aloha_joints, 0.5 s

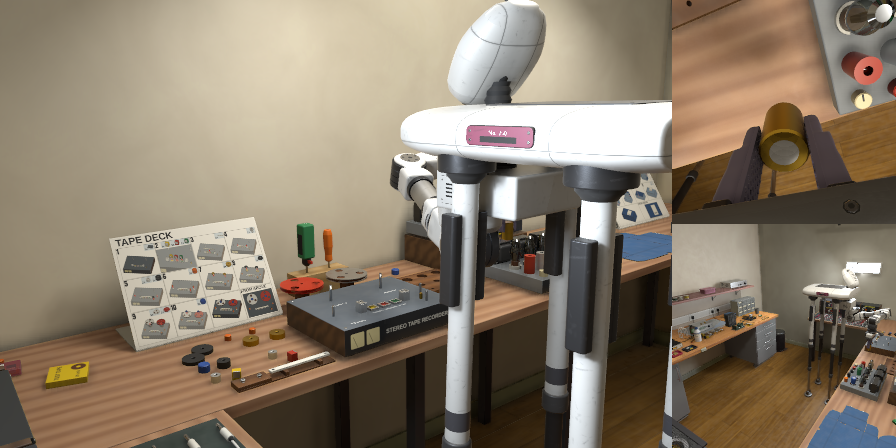R joints 13 109 88 88 -109 -93 -95, 521 -469 211, 0 1 -100, -12 -99 -1, 34. Torso joints 607. Base. Camera -645 959 610, 81 -56 -21, -57 -82 -3
[0.231, 1.901, 1.532, 1.531, -1.904, -1.625, -1.658, 0.31, 0.607, 0.000, 0.000, 0.000]

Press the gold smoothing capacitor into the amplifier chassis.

[0.644, 1.847, 1.629, 0.971, -1.831, -1.678, -1.556, 0.22, 0.606, 0.000, 0.000, 0.000]
